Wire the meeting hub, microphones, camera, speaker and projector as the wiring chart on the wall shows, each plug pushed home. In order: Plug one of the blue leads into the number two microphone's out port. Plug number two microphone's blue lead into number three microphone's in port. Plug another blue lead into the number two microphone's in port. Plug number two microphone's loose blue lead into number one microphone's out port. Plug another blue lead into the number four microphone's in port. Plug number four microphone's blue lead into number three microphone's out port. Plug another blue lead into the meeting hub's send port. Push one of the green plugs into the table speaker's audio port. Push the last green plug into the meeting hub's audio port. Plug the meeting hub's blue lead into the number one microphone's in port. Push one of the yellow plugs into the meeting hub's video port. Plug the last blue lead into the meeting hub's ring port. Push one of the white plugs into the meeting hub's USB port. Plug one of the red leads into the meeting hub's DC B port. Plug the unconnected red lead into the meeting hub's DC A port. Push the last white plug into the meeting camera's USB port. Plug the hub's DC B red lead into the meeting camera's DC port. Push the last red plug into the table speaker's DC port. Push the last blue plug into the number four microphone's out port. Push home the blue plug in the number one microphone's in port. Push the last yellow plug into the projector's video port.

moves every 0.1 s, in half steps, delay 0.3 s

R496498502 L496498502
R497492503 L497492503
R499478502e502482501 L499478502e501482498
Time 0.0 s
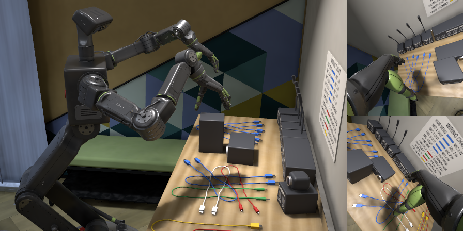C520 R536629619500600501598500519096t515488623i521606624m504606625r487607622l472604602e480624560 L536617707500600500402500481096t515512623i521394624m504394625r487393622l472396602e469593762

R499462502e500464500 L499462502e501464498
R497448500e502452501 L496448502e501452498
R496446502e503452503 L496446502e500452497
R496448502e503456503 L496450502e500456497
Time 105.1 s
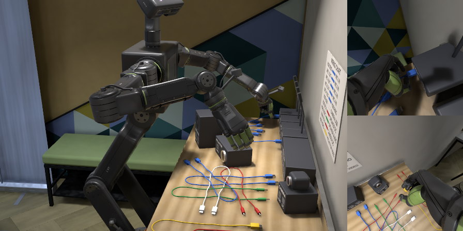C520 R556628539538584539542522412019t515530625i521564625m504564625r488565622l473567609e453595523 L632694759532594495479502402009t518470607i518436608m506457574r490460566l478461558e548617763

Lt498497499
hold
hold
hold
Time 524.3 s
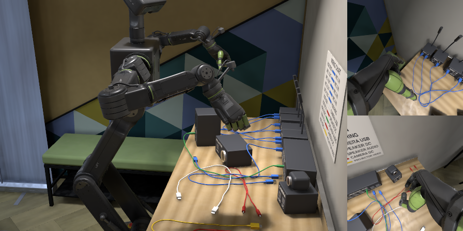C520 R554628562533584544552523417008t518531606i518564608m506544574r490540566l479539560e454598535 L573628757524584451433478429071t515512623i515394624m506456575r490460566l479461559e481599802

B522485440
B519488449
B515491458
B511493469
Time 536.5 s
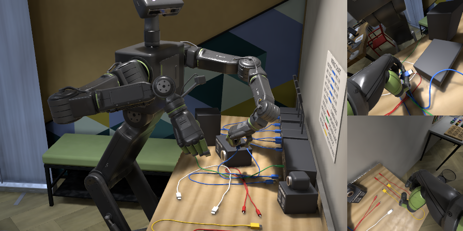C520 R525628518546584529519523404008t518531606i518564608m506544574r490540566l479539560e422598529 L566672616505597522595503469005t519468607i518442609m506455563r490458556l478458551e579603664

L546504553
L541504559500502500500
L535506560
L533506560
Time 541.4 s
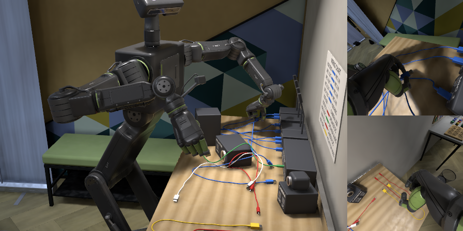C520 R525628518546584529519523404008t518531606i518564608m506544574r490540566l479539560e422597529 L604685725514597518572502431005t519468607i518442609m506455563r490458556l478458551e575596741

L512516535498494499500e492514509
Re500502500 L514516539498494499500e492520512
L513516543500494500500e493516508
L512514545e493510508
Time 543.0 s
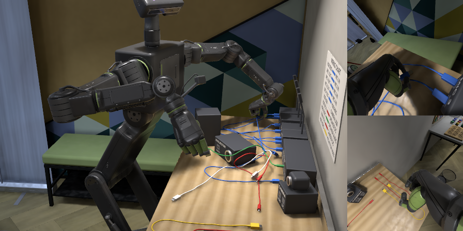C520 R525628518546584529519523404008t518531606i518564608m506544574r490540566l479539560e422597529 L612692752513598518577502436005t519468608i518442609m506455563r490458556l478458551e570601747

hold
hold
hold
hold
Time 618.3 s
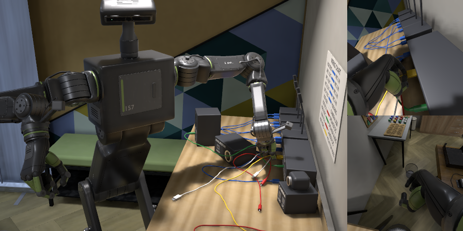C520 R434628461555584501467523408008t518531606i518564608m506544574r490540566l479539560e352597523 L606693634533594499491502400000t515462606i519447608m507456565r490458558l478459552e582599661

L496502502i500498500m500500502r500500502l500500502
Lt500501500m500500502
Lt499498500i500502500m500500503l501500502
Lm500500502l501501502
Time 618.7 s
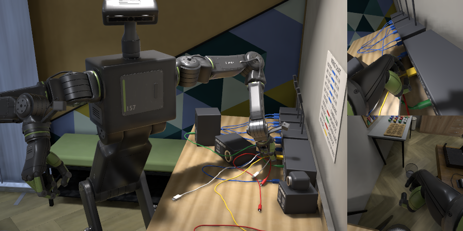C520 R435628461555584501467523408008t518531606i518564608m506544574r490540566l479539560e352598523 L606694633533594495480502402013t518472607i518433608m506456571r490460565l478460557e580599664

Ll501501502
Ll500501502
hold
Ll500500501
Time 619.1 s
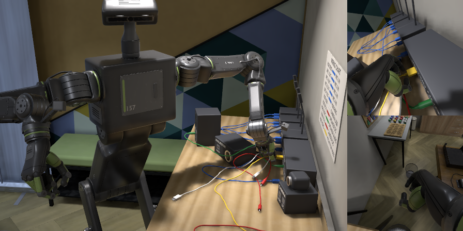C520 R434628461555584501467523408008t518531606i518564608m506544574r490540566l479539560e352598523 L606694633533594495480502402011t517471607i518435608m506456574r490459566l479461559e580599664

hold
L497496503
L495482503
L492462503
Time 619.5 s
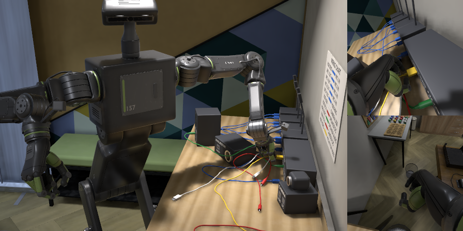C520 R434628461555584501467523408008t518531606i518564608m506544574r490540566l479539560e352598523 L606694634533594495480502402010t517471607i518435608m506456574r490459566l479462560e580599664

L487442502l500499500
Re500498500 L486432504l500500499e466490545
L493440502l500500499
L497458500
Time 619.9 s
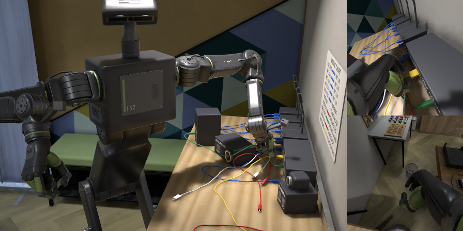C520 R435628461555584501467523408008t518531606i518564608m506544574r490540566l479539560e352598523 L605689634533594495480502402010t517471607i518435608m506456574r490459566l479461561e579597666

L500478500
hold
hold
hold
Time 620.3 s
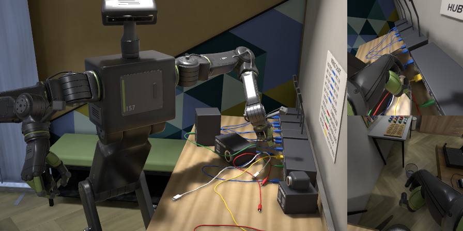C520 R434628461555584501467523408008t518531606i518564608m506544574r490540566l479539560e351597523 L603678635533594495480502402010t517471607i518435608m506456574r490459566l479461560e573596674

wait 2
Lt501503504i499496506m500500504
Lt501513513i499484515m499498521
Lt502529517i501471516m498478542
Lt498535512i503469510m498444545
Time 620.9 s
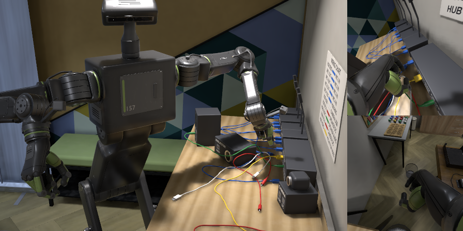C520 R434628461555584501467523408008t518531606i518564608m506544574r490540566l479539560e351597523 L603677634533594495480502402010t517471607i518435608m506456574r490459566l479461560e573596674

Lt498527504i503478502m500444529
Lt497514499i506489499m502460508
Lt498505499m502483500
hold
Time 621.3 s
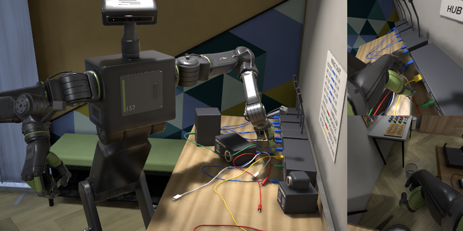C520 R434628461555584501467523408008t518531606i518564608m506544574r490540566l479539560e351597523 L603677634533594495480502402077t518503625i518401626m504421623r490459566l479461560e573596674

L500500497t499494501i501506501m500507500
L496502486502500504500t500484501i500512501m500512500
L492504472502498507500i500513501
L488506450503496508500t500488500i500510500m500511500
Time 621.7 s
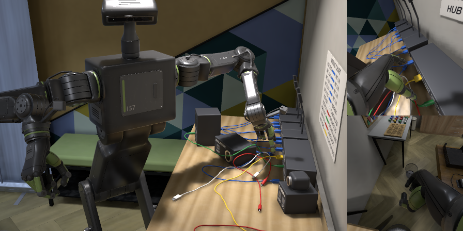C520 R434628461555584501467523408008t518531606i518564608m506544574r490540566l479539560e351597523 L603677634533594495480502402096t515511623i524395625m506394626r490459566l479461560e573596674

L482508432505494512500t500488500i500510500m500511500
L479506418504496517500t500486500i500510500m500512500
L474502411503496518500t500488500i500509500m500512500
L474498408501494517500t500490500i500511500m500512500e541504403
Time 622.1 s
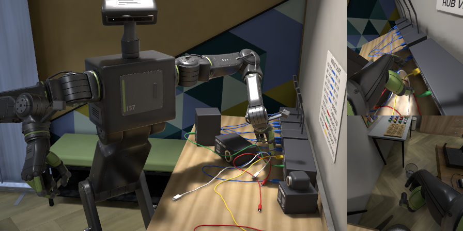C520 R434628461555584501467522408008t518531606i518564608m506544574r490540566l479539560e351597523 L601679627528596497482503402070t515494624i524411626m506409626r490459566l479461560e577597668

L478500409503492515500t500491500i500512500m500513500e534502403
L486508419502492513500t500499499i500503499m500503499e525508410
L488522437502494510500t501483496i499509498m500509497r500500498l500500498
L494526461500496506500t500497499i500504499m500503499r500501500l501500500
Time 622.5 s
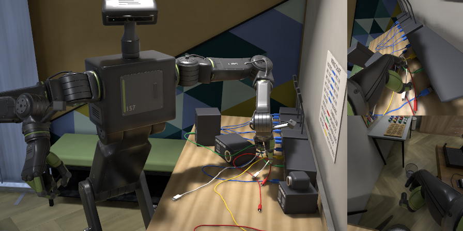C520 R435628461555584501467523408008t518531606i518564608m506544574r490540566l479539560e351597523 L595680608516599501486503401041t515480625i524424626m506425626r490459566l479461560e587600650

L497524485t501482495i499513497m500511497r500500498l500500498
L498514499t499506502i501500501m501499502r500500501l500500501
Lt501491498i500504499m500504499r500500499l500500499
Lt499510503i501495502m500495502r500500501l500500501
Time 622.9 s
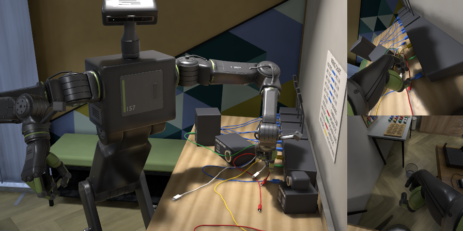C520 R434628461555584501467523408008t518531606i518564608m506544574r490540566l479539560e351597523 L593684596510599503490504401022t515470623i523432624m506433624r490460565l479461559e590602633

Lm500497501r500500501
hold
hold
L500488506
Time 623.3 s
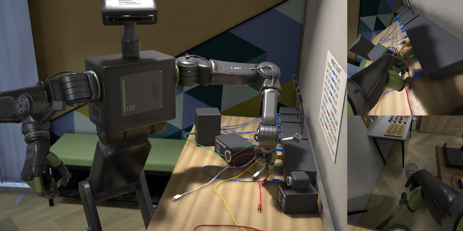C520 R434628461555584501467523408008t518531606i518564608m506544574r490540566l479539560e351597523 L593686596510599503490504401019t515468623i524434625m506434624r490460565l478461559e591603632

L502480510l501500500
L504484511
L502496510498500499500
L500508506
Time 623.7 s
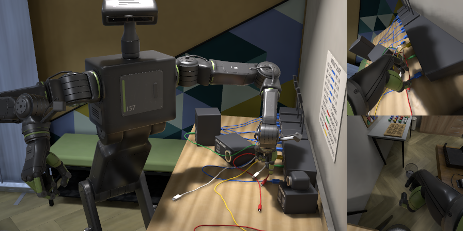C520 R434628461555584501467523408008t518531606i518564608m506544574r490540566l479539560e351597523 L593684596510599503490504401028t515475624i524432626m506432625r490460566l478461559e590602634

L500516503
L500512503
hold
hold
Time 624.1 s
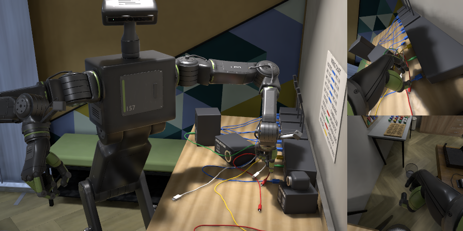C520 R434628461555584501467523408008t518531606i518564608m506544574r490540566l479539560e351597523 L594684597511599502490503401028t514475624i524432626m506432625r490460566l479461559e590602635

hold
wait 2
L511510499499498502500t501499500
L523522498499496502500
L527532499500494500500
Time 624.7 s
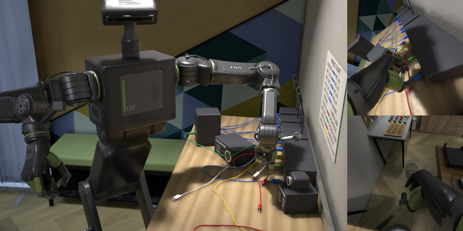C520 R434628461555584501467523408008t518531606i518564608m506544574r490540566l479539560e351597523 L594686597511599502490503401028t514475624i524432626m506432625r490460566l479461559e590603634

L524536500
L513532501500498500500
L504526501500498500500
L500520503
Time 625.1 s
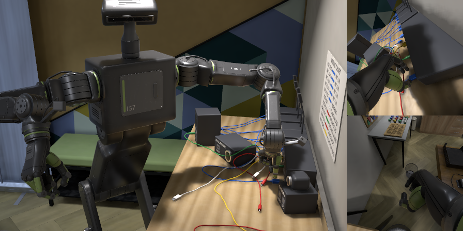C520 R434628461555584501467523408008t518531606i518564608m506544574r490540566l479539560e351597523 L598691597510599502493503400027t515474624i524432626m506432625r490460566l479461559e590604633

L499518502
hold
hold
hold
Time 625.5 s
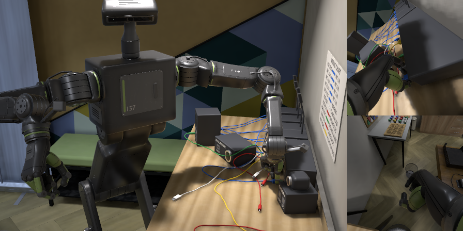C520 R434628461555584501467523408008t518531606i518564608m506544574r490540566l479539560e351597523 L599697597510599503494503400027t515474624i524432626m506432625r490460566l479461559e590607630

Lt499501500m500501500
hold
hold
L499504502
L499506502
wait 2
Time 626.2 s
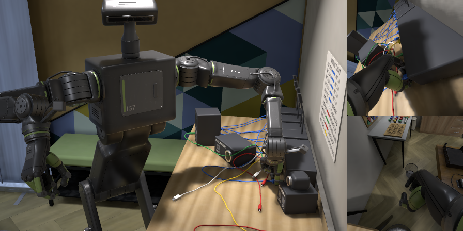C520 R434628461555584501467523408008t518531606i518564608m506544574r490540566l479539560e351597523 L599697597510599503494503400027t515474624i524432626m506432625r490460566l479461559e590607629

hold
Lt499502501
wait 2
L500506503t499496500i500506500m500505500
L500504503t499495500
Li500506500m500505500
Lt500494500i500506500m500505500
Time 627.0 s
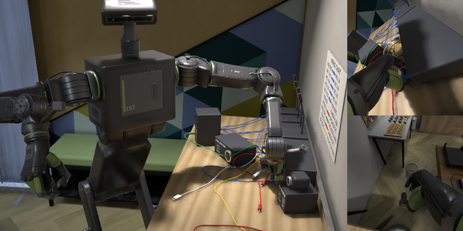C520 R434628461555584501467523408008t518531606i518564608m506544574r490540566l479539560e351597523 L599697597511599502494503400026t515473625i524432626m506432625r490460566l479461559e590607629

L499502507t500494500i500506500m500505500
Lt500493500i500506500m500505500
Lt500497499i500507499m500505500
L499504504t501485496i498507498m500506498
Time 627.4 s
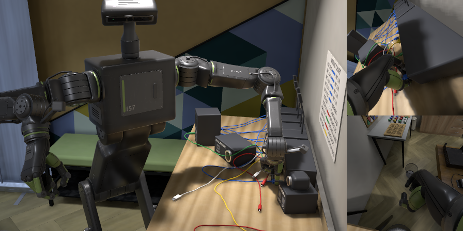C520 R434628461555584501467523408008t518531606i518564608m506544574r490540566l479539560e351597523 L599697596510599502494503400016t515470625i524440626m506439625r490460566l479461559e590607629

Lt504463484i496518493m499516492r500500497l500499498
Lt508446468i494526486m498524485l501500497
Lt509444462i493529484m497526483r500500497
Lr500500497l501500498
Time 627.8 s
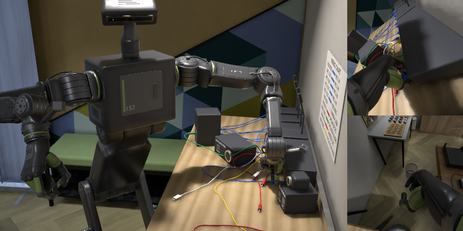C520 R434628461555584501467523408008t518531606i518564608m506544574r490540566l479539560e351597523 L599697597510599502494503400012t515470625i524444626m507442626r490460566l479461559e590607630

Lr500500497l500500498
Ll500500498
L499500504r500500497l500500498
L499484507
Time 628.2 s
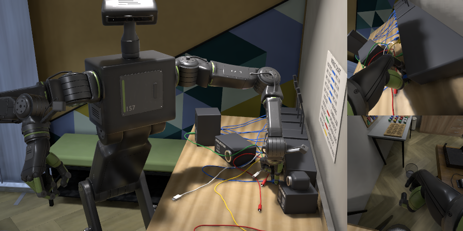C520 R434628461555584501467523408008t518531606i518564608m506544574r490540566l479539560e351597523 L599697597511599502494503400009t514467625i524444626m507443625r490460562l479461556e590607629

L500464516502502501500r500499497l500499498
L498442536502506501500t510445462i493530483m497528483l500499498
L497430558503510500500
L493430581503512500500
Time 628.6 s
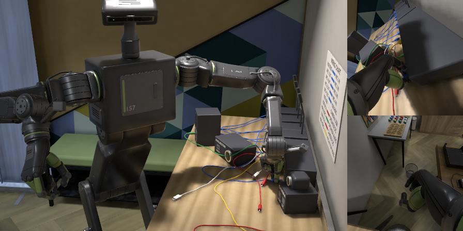C520 R435628461555584501467523408008t518531606i518564608m506544574r490540566l479539560e351597523 L599695597510599503494503400009t514467625i524444626m507442625r490460559l479461554e590607630

L490440594500512500500r500499499l500499499
L489456601499510502500
L491472606499506502500
L498498607498504499500r499499499
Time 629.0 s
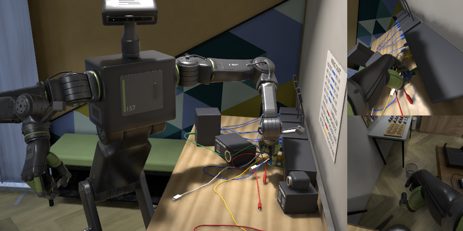C520 R434628461555584501467523408008t518531606i518564608m506544574r490540566l479539560e351597524 L598681611510599503486505401009t515467625i524444626m507443626r490459557l478460552e588601646

L507520604498504499500
Re500498500 L513540586501504498500e461494548
L516552561
L515550534
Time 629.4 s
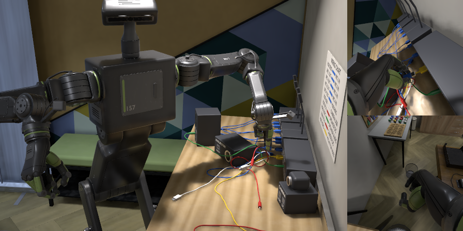C520 R434628461555584501467523408008t518531606i518564608m506544574r490540566l479539560e351597523 L598678633510599501482503402009t515467625i524444626m507443626r490458556l478459551e576597670

L511538515t507444462m497525484r500499500
L505520504500502500500
hold
hold
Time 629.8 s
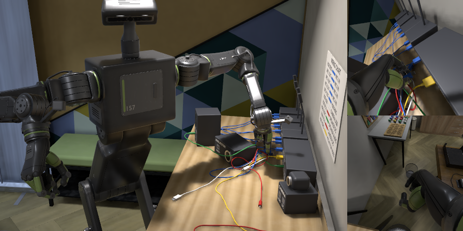C520 R434628461555584501467523408008t518531606i518564608m506544574r490540566l479539560e351597523 L601688645511599501480504402009t517468625i524444626m507445625r489458556l478459551e572596675

hold
hold
hold
L514496499
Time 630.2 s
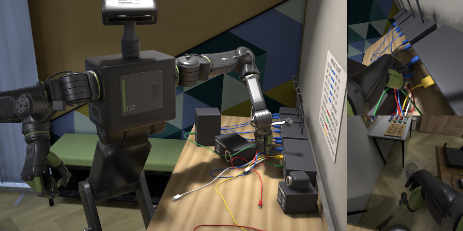C520 R434628461555584501467523408008t518531606i518564608m506544574r490540566l479539560e351597523 L601690645511599501479503402009t517468625i524444626m507444625r490457556l478459551e573596674

L530492496
L534492495500498500500
L529496494t506444462
L518498497
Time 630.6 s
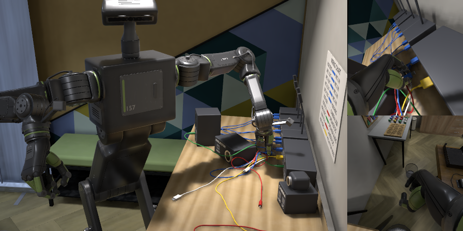C520 R434628461555584501467523408008t518531606i518564608m506544574r490540566l479539560e351597523 L603689645510599501480504402009t517468625i524444626m507444625r490457556l478459551e573596674

L507498498
hold
hold
hold
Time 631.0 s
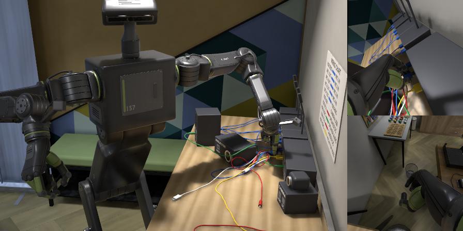C520 R435628461555584501467523408008t518531606i518564608m506544574r490540566l479539560e351597523 L608689644510599502481504402009t516468625i524444626m507444625r490457556l478459551e574596673

L504498501
L508498499
L511500499
L508500499
L507498498
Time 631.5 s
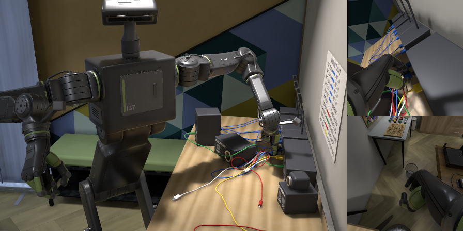C520 R434628461555584501467523408008t518531606i518564608m506544574r490540566l479539560e351597523 L608688644510599502480504402009t516468625i524444626m507444625r490457556l478459551e574596672

L507498498t505444462i493530484
hold
L507500498
L507500495
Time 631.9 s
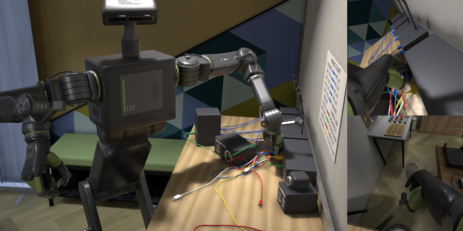C520 R434628461555584501467523408008t518531606i518564608m506544574r490540566l479539560e351597523 L610689644510599502481504402009t516468625i524444626m507444625r490457556l478459551e575596672

hold
Lt511445463i493528484m497528482
hold
hold
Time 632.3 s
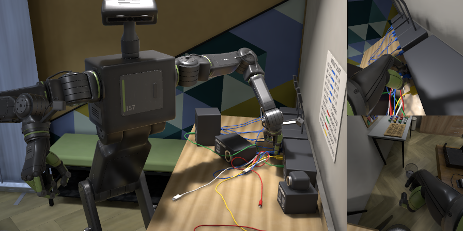C520 R434628461555584501467523408008t518531606i518564608m506544574r490540566l479539560e351597523 L611689644510599502481504402009t511467624i524445626m507442626r490457556l478459551e575596671

L504498493504502498500
L505498491511502496500
L505498491514502496500
L505500491514502496500
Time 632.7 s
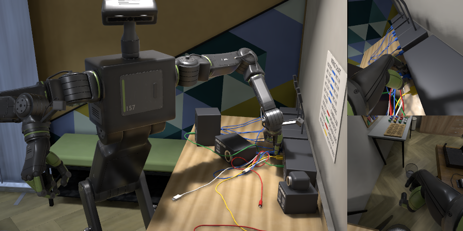C520 R434628461555584501467523408008t518531606i518564608m506544574r490540566l479539560e351597523 L611688644511599502481504402009t511467624i524445626m507442626r490457556l478459551e575597671

L504502493508500497500
L505502494504500498500
L505502494494502500500t512445463m497529481
L504502495485502503500
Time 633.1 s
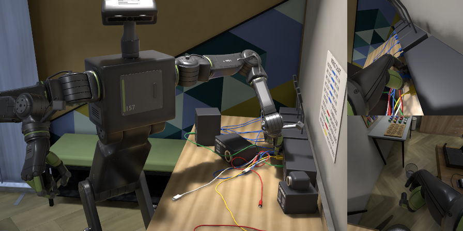C520 R434628461555584501467523408008t518531606i518564608m506544574r490540566l479539560e351597523 L611689644513598512480514403009t511467624i524445626m507442626r490457556l478459551e578598667

L504500495479502503500
L505498494476502503500
L505498494479502503500
L505498494485502503500t513445463i493529484
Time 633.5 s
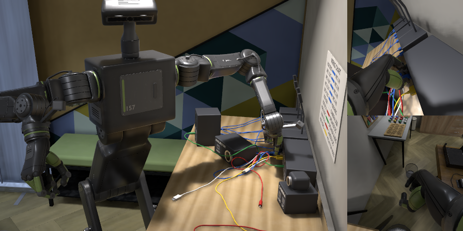C520 R434628461555584501467523408008t518531606i518564608m506544574r490540566l479539560e351597523 L611689644511599507481509402009t511467624i524445626m507442626r490457556l478459551e578597668

L507498492496500499500
L507500495505500497500
L507500495508502497500
L505500494508500497500
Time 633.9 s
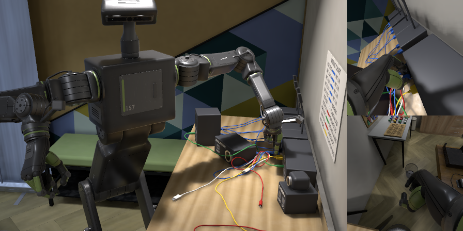C520 R434628461555584501467523408008t518531606i518564608m506544574r490540566l479539560e351597523 L611689643509599495480497402009t511467624i524445626m507442626r490457556l478459551e573596673

hold
L507500495503500500500
Lt514444462m497529480
hold
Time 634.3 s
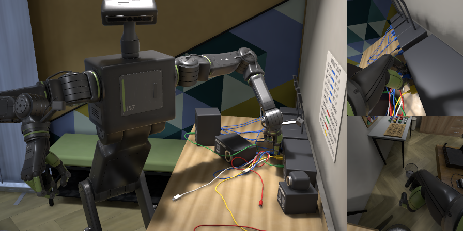C520 R434628461555584501467523408008t518531606i518564608m506544574r490540566l479539560e351597523 L611689643511599501480503402009t511467624i524445626m507442626r490457556l478459551e575596671

hold
L498498499
L492496501
L486494504t515444462
L483494504
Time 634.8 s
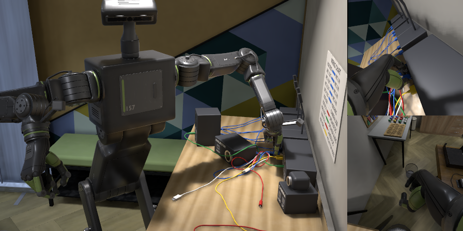C520 R434628461555584501467523408008t518531606i518564608m506544574r490540566l479539560e351597523 L611689643510599502480504402009t511467624i524445626m507442626r490457556l478459551e576596670

hold
L496498502i493530483m498528482
hold
Lm498525483
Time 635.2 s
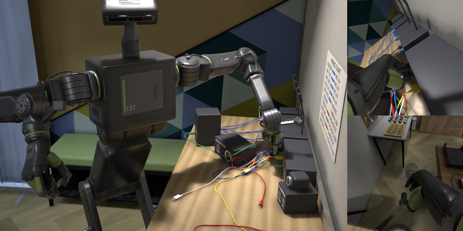C520 R435628461555584501467523408008t518531606i518564608m506544574r490540566l479539560e351597523 L609688643511599502480504402009t515468625i524444626m507443625r490457556l478459551e575596672

hold
Lt507443461i493531482m498524484
hold
hold
